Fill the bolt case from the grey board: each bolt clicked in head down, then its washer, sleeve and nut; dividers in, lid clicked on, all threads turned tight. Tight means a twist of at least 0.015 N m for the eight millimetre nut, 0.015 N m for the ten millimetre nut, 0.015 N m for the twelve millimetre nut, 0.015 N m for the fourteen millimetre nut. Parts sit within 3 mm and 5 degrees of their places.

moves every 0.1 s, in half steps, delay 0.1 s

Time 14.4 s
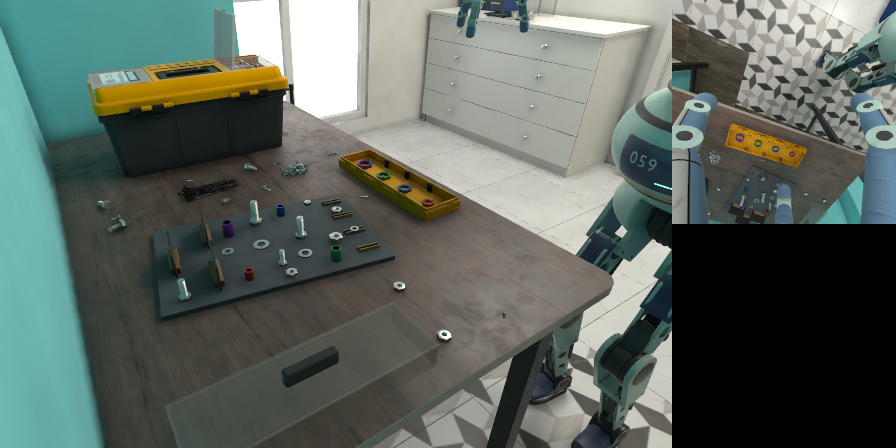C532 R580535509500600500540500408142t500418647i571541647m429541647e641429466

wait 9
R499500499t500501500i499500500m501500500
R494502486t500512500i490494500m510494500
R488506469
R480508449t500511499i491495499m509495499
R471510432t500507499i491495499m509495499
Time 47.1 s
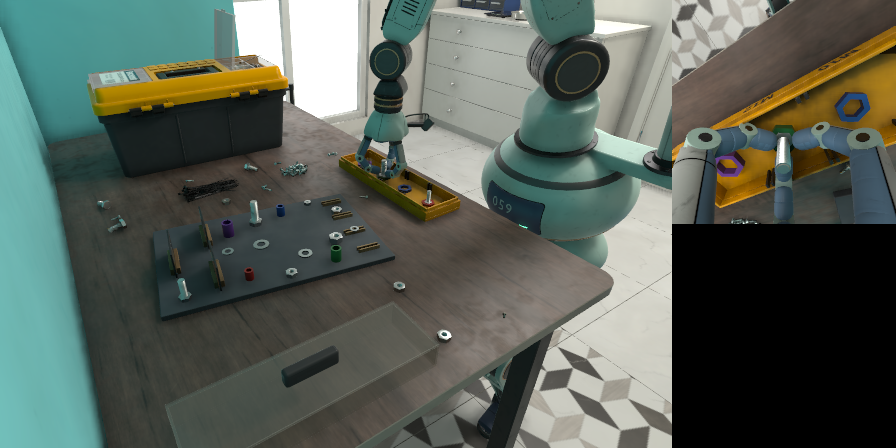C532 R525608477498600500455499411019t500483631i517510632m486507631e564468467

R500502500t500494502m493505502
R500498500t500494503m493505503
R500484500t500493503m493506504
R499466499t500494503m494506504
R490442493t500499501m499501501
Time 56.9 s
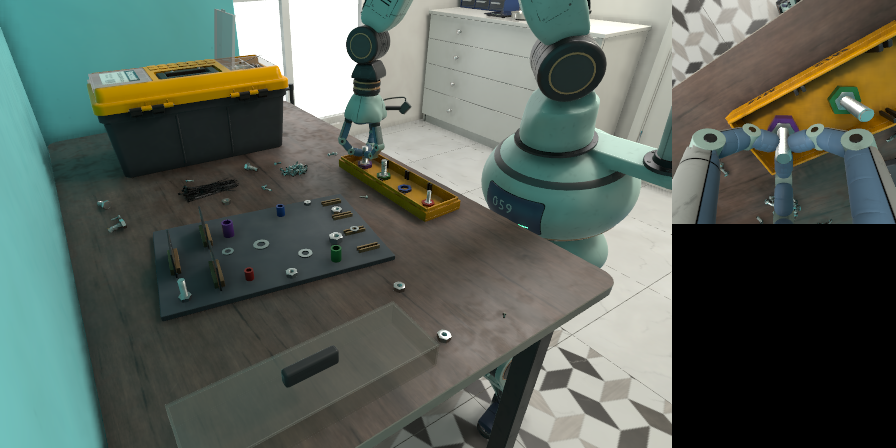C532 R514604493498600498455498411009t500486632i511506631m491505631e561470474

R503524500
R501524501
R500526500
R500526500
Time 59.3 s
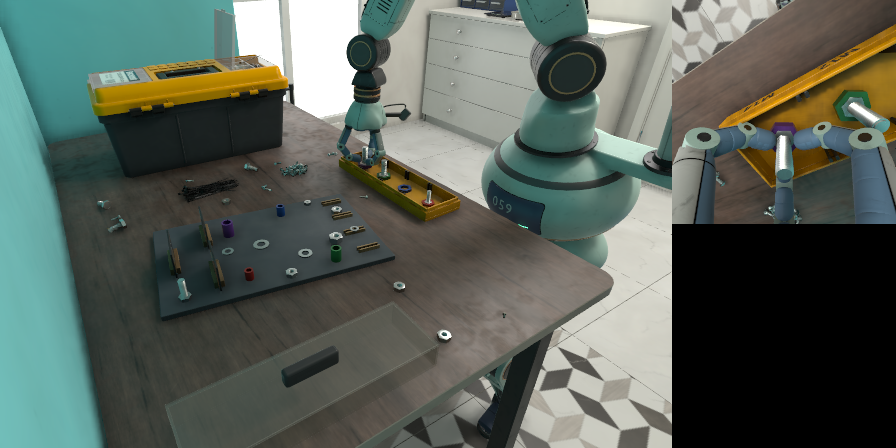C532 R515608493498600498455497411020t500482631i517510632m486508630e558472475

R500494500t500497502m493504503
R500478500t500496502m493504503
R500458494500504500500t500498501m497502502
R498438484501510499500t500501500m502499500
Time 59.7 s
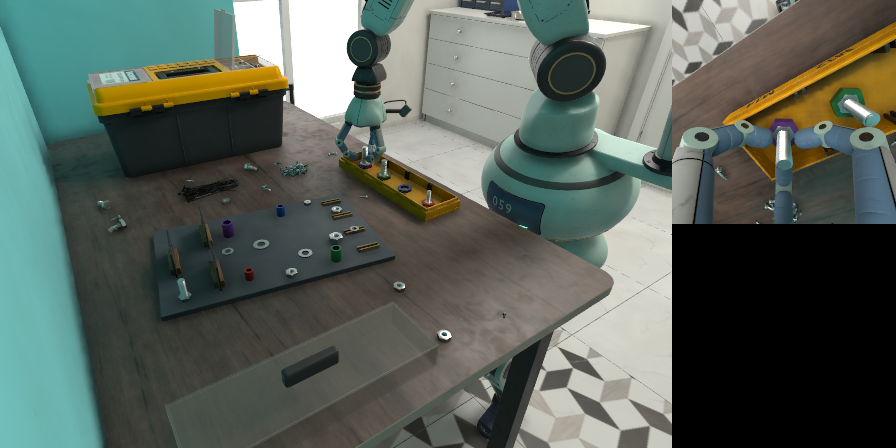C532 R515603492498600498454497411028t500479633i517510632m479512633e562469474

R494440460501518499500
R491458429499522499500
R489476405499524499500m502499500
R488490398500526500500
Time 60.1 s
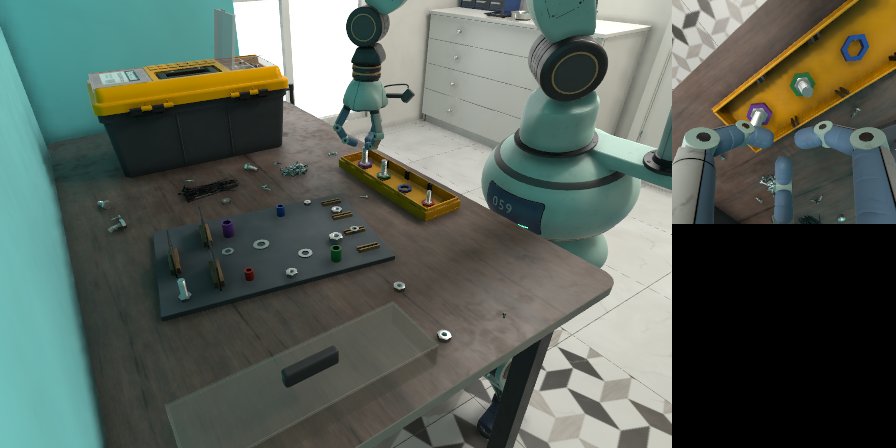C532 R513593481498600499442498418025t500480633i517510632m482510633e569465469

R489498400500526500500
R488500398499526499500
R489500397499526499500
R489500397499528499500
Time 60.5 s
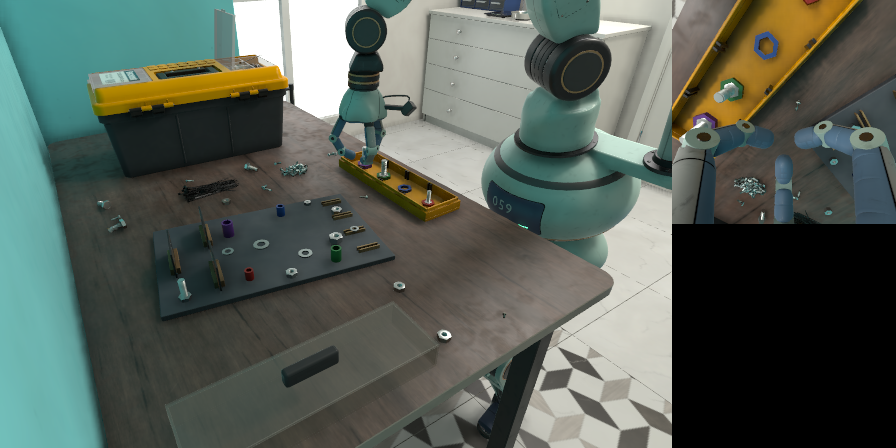C532 R511592459499600500428499431024t500480633i517510632m483510633e570465463

R489502400499528499500
R489502400500526500500
R489504400499524501500
R491508410497524500500
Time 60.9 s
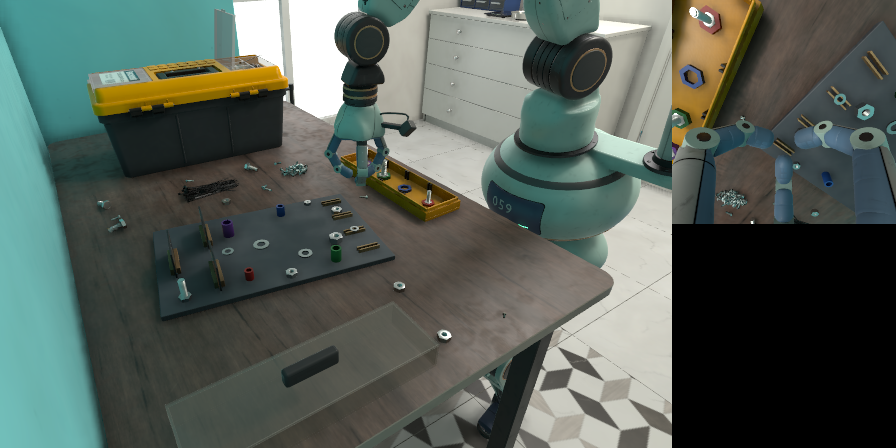C532 R508593434499600501414500449024t500480633i517510632m483510633e567469454

R491514427499520499500
R494520441499516499500
R495522459497512500500
R498522479499510501500
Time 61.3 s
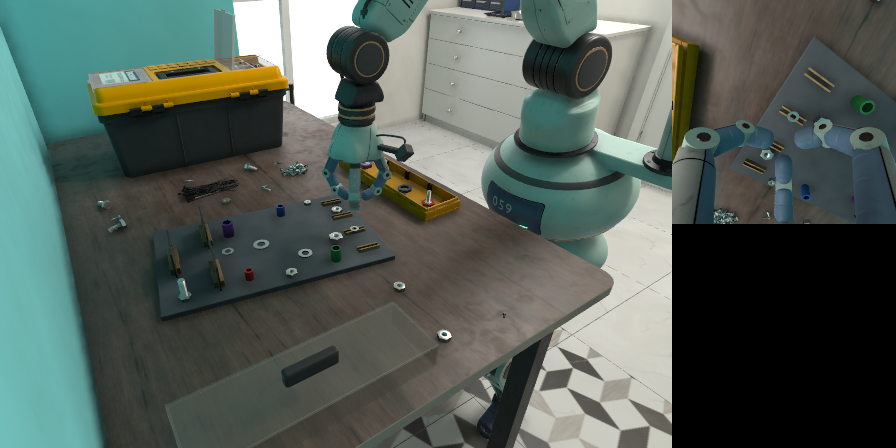C532 R506597420500600500408500460024t500480633i517510632m483510633e563474448

R500516492
R500508497
hold
hold
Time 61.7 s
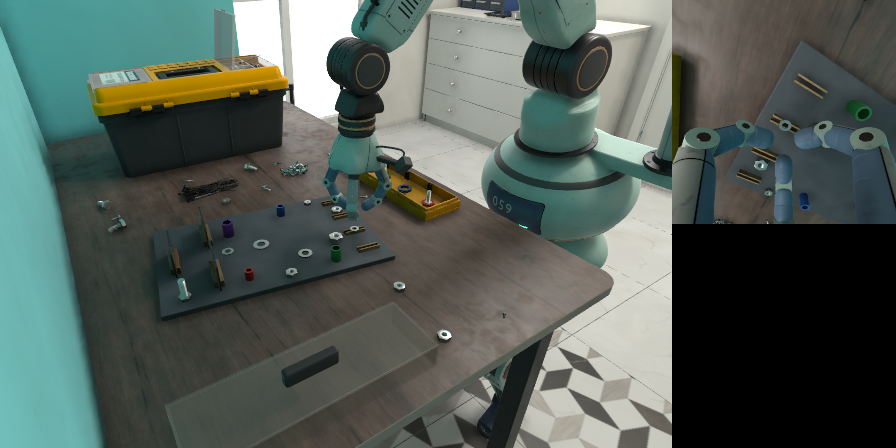C532 R506599419499600500407500462024t500480633i517510632m483510633e562475446

R499512499
R499526499
R500536497
R501536499
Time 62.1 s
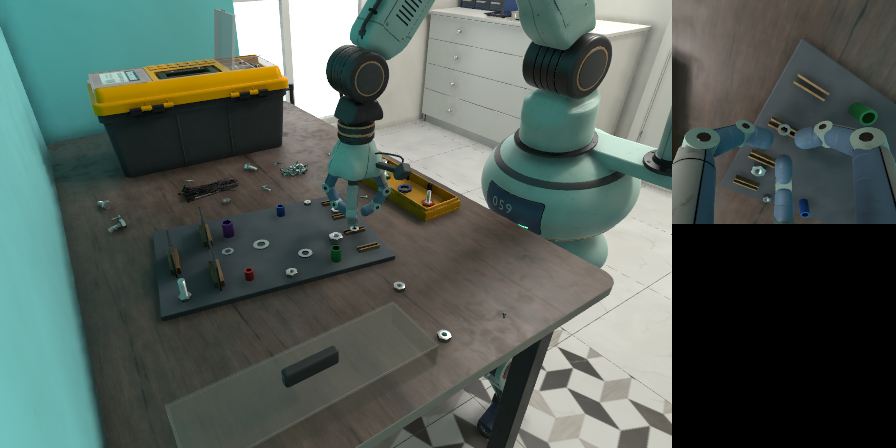C532 R506604419499600500407500462024t500480633i517510632m483510633e559477445

R500528500
R500518500
R500510500
hold
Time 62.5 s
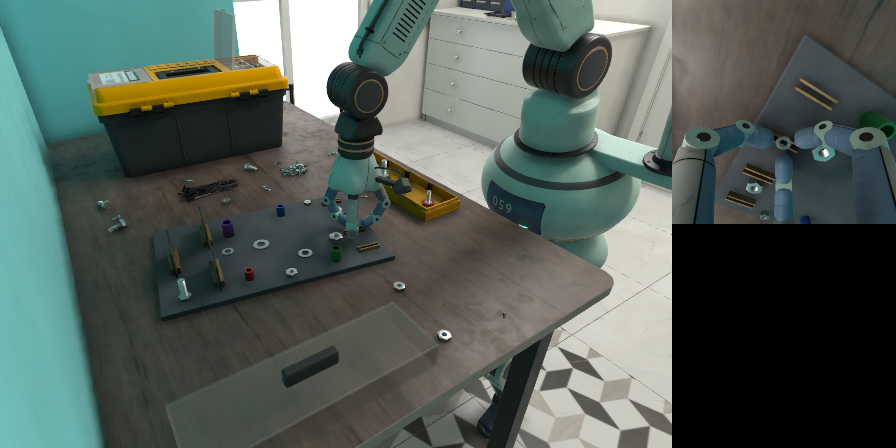C532 R506608419499600500407499462024t500480633i517510632m483510633e557479444

hold
hold
hold
hold
R500502500
hold
R500500500
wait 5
Rt500503500i497498500m503498500
Rt500504500i496497500m504498500
Rt500504500m505498500
Rt500504500i496497500m505498500
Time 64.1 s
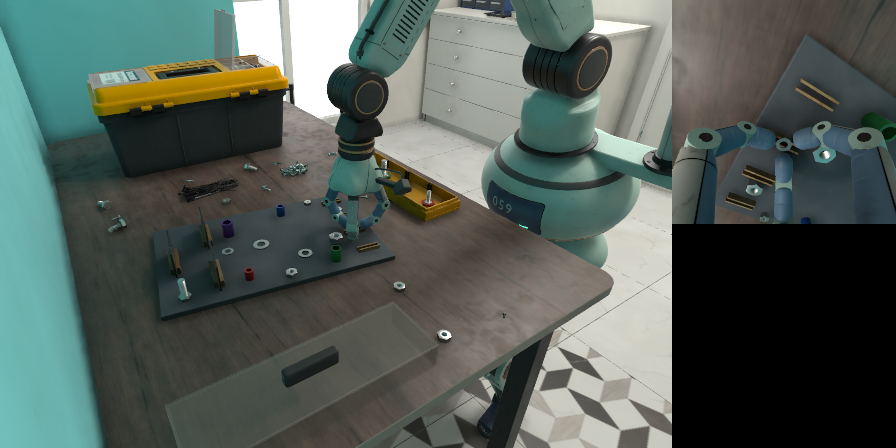C532 R506608419499600500407499462018t500483633i515509633m485508633e557479444

Rt500504500i496498500m505497500
Rt500504500i496498500m500499500
Rt500504500i496498500m500500499
Rt500499500i499500500m502499499
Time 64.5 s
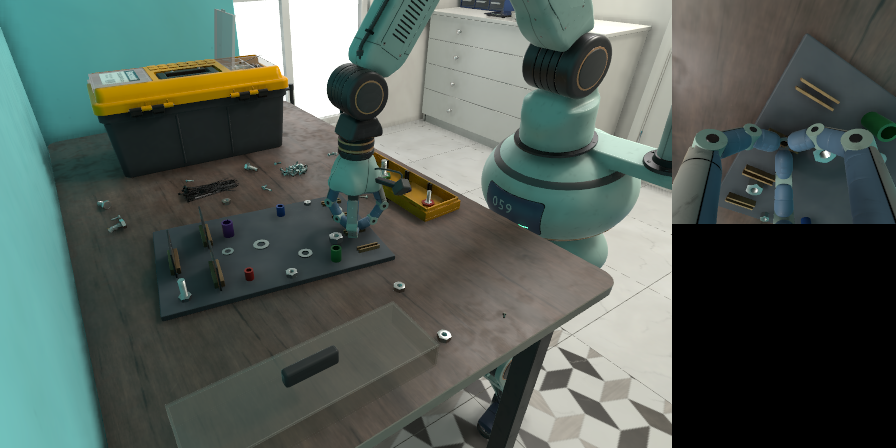C532 R506608419499600500407499462010t500488633i511506633m488507634e557479444

R500502500t500501499i497498498m506497497
Rt500502497i496497496m507496496
Rt500503498
hold
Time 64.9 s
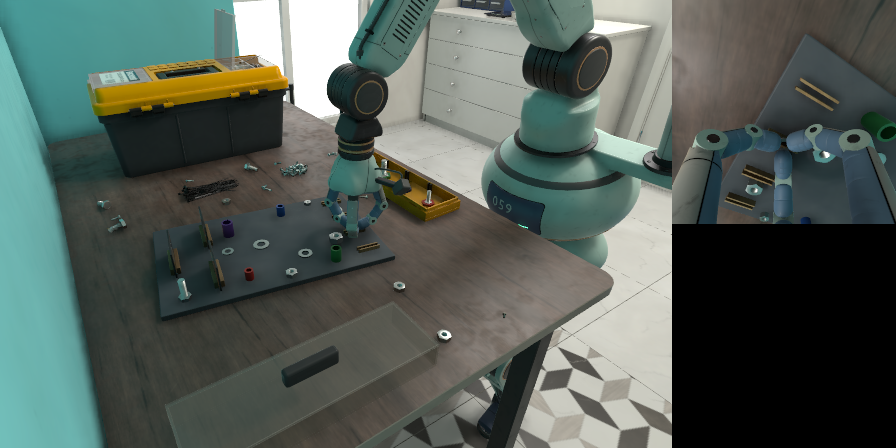C532 R506608419499600500407499462009t500488632i511506633m488506633e557479444

Rm506498497
hold
R501502499
hold
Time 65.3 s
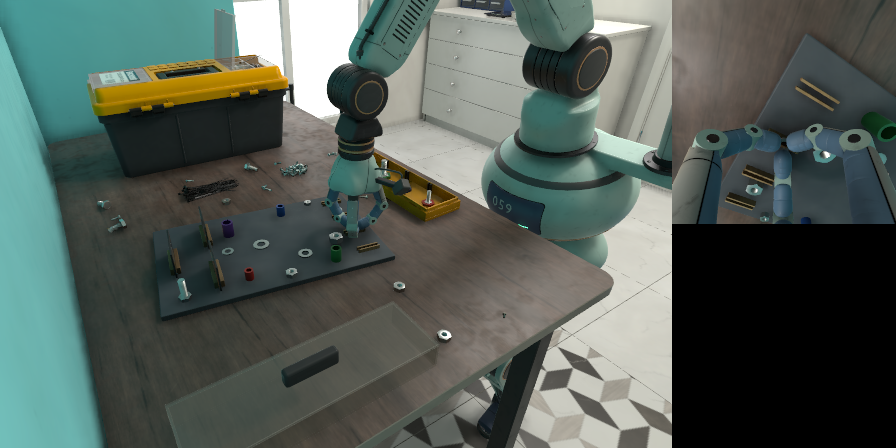C532 R506608419499600500407499462009t500488632i511506632m488506633e557479444

hold
hold
R500492500
R500476500499502499500
R504454501499504499500
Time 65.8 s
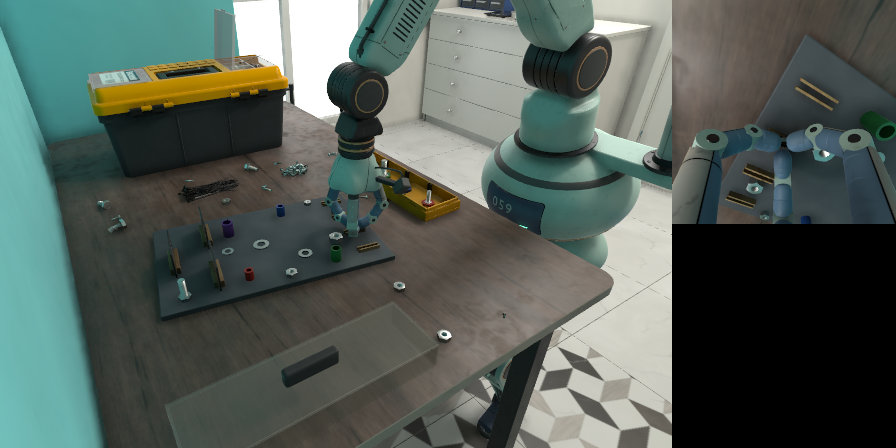C532 R506607419500600500407500462009t500488632i511506632m488506633e557479444

R510440507500506500500
R534444525500512500500
R561456543501518499500
R578474554501520499500
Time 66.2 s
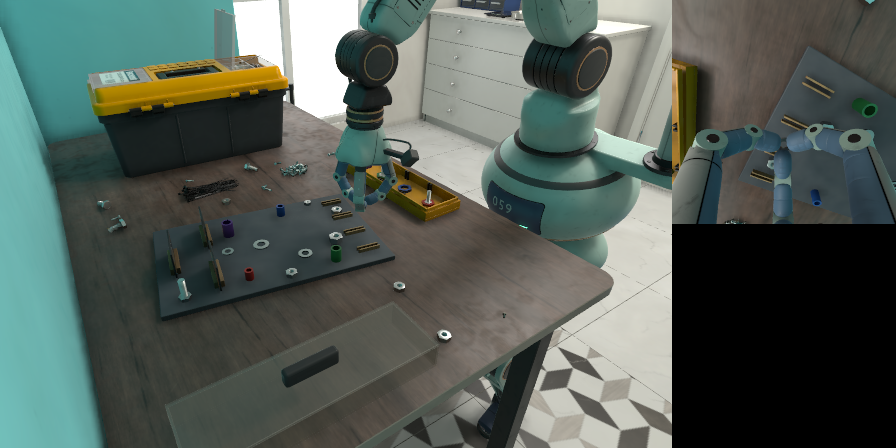C532 R512596422500600499405499469009t500488632i511506632m488506633e565472448

R583488559501520501500
R584498560501522501500
R584502557501522499500i496498497m507499496
R577508553501518499500
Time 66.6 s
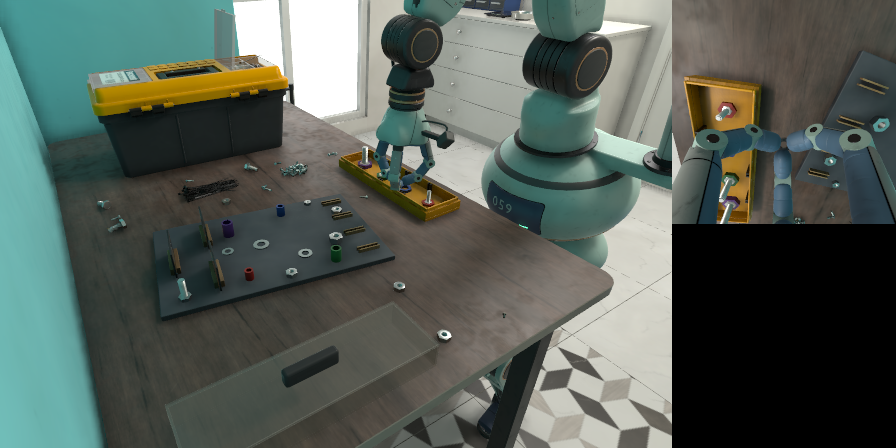C532 R530593435499600500401499485009t500488632i511506632m488506633e578463456

R568514547501516499500
R551524536501512499500
R536530527501508499500
R518530513
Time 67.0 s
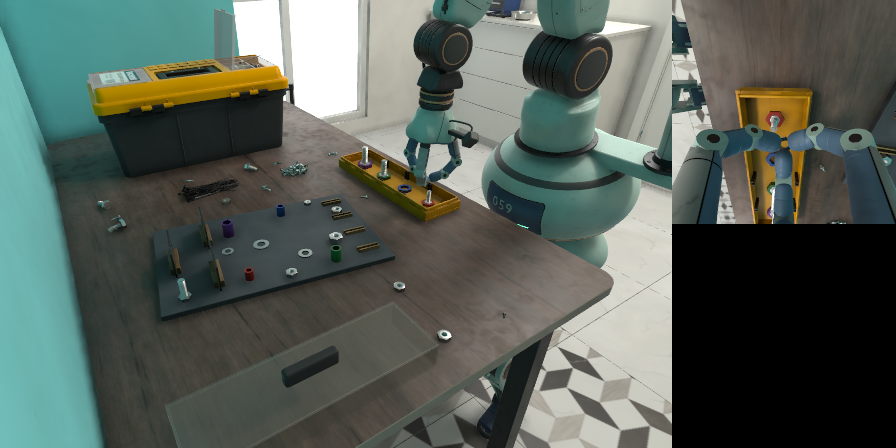C532 R544598445499600501400499496009t500488632i512506633m489506633e585460460

R507524504
R501512501500500500500
R501504501
hold
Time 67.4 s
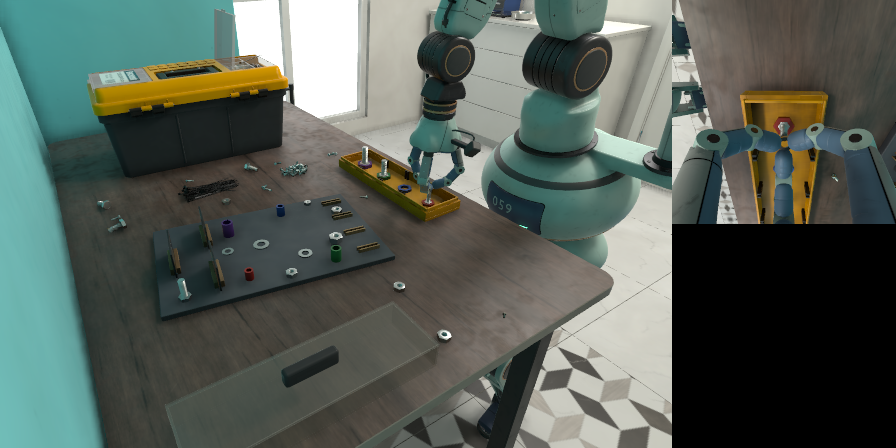C532 R545601445499600501400499496009t500488632i512506633m489506633e582461458

hold
R499504499
R499508499
R499508499
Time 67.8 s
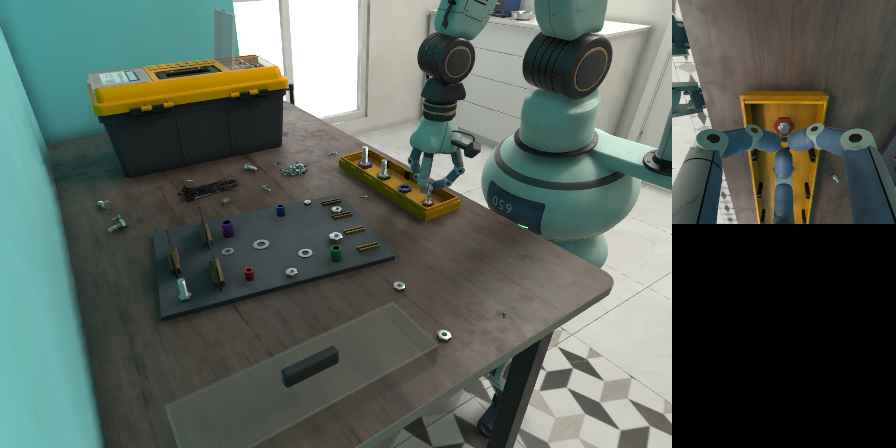C532 R545602445499600501400499496009t500488632i512506633m489506633e581462458

hold
R500506500
R500510500i494498496m505498497
R500518500
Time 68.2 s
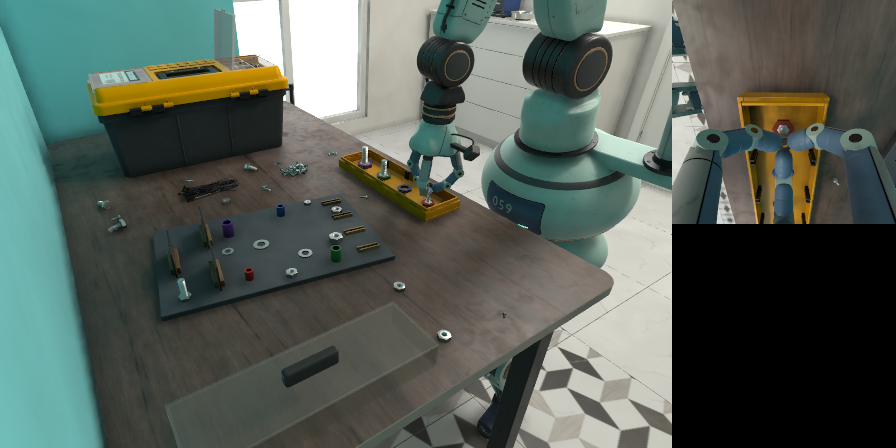C532 R544603445499600501400499496009t500488632i512506633m489506632e580462458

R500526500
R500524500
Ri497497499m504498499
Rt500501500i499498500m501499500
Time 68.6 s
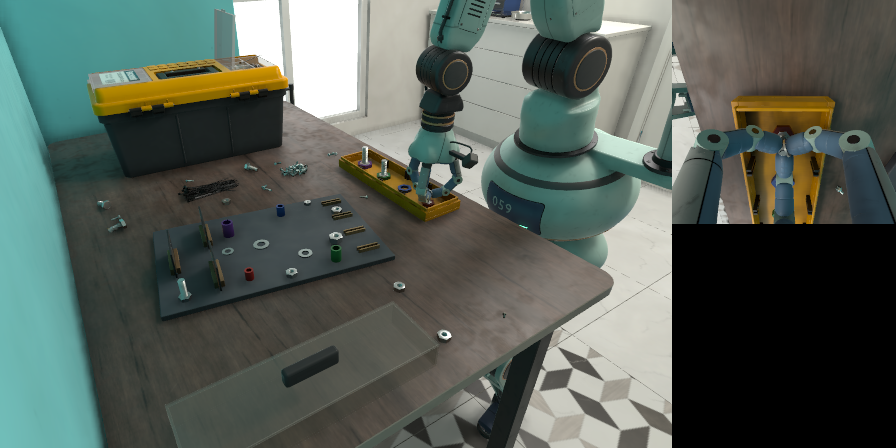C532 R544607445499600501400499496005t500489631i508506631m491506631e576464456

hold
Rm502498499
Ri499499499m501499499
Ri499500500m501500500
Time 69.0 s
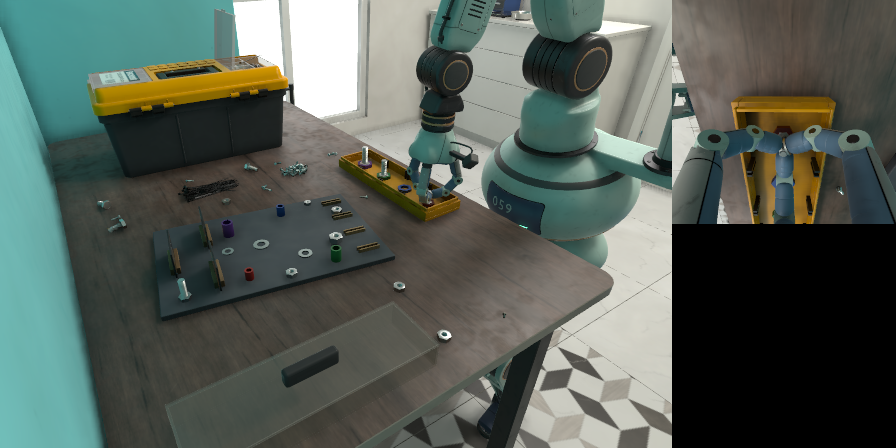C532 R544607445499600501400499496005t500489631i509506631m491506631e576464456

Rt500498500i502501500m498501500
Rt500496500i504502500m496502500
Rt500490500i509505500m491505500
Rt500489501i510506501m489506501
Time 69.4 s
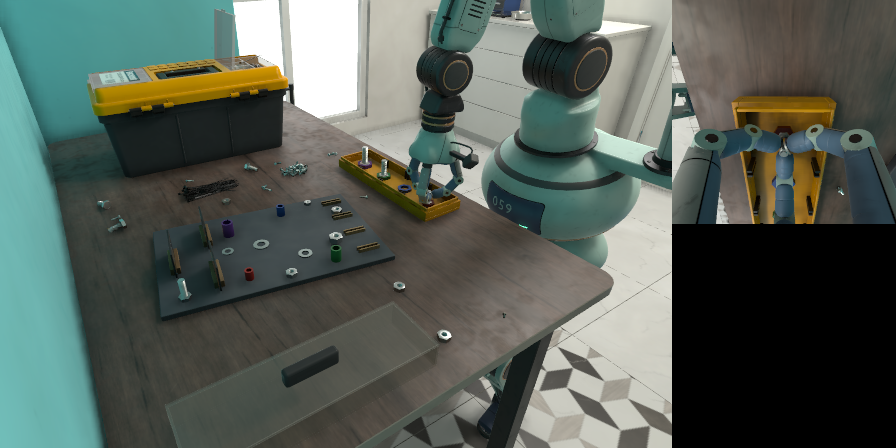C532 R545607445499600501400499496014t500485631i513508631m488508631e576464456

Rm492504501
Rm495502501
Rt500498501i503501501
Rt500498500
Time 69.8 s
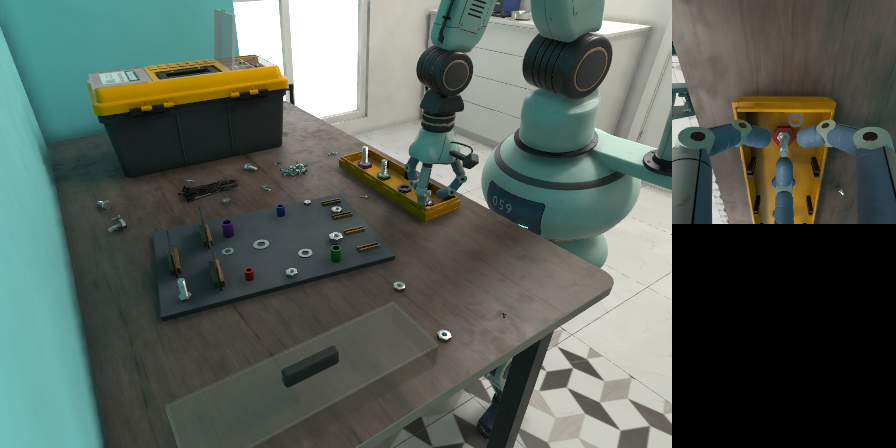C532 R544607445499600501400499496030t500477632i520512632m480512632e576464456

R500494500t500498501i502501501
R500480500t500498501i501501500
R496460496500504500500
R484444487500512500500
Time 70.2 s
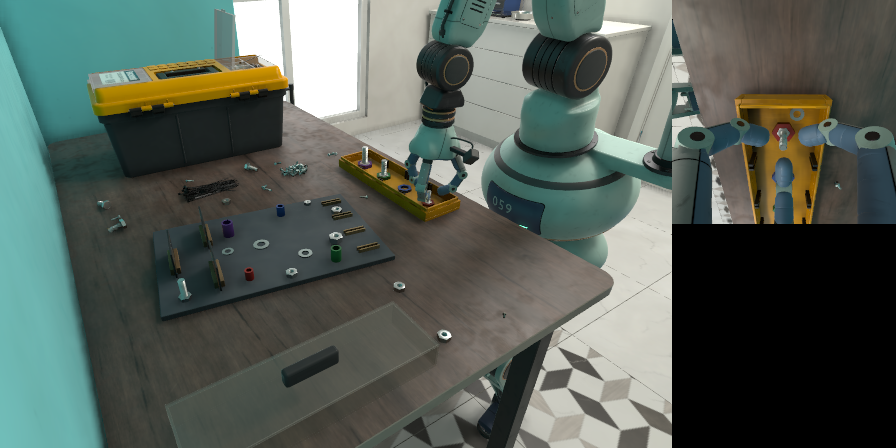C532 R544602445499600501400499497033t500475633i521512633m479512632e581462458

R464446473500520500500t500501500i499500500
R439462457500528500500
R422480446500532500500
R415492439500532500500
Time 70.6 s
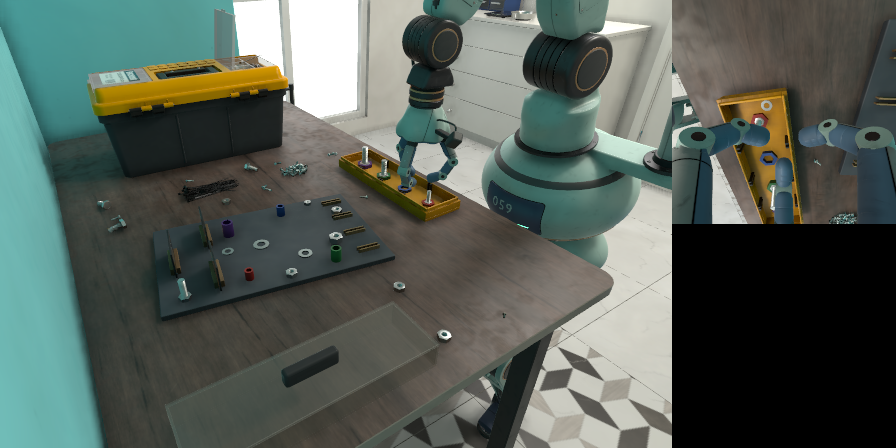C532 R535594438499600501401499514032t500476633i521513633m479512632e583461459

R415498439499532501500
R416500440499532501500
R416500440499532501500
R417502439499532501500
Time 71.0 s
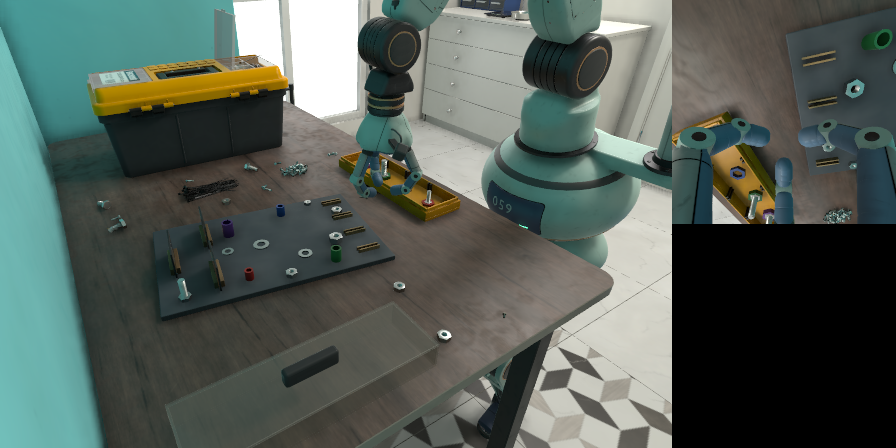C532 R514593423500600501408500540032t500476633i521512633m479512632e569469450

R419502440499532501500
R417502441499530501500
R420504444499530501500
R427510448499528501500
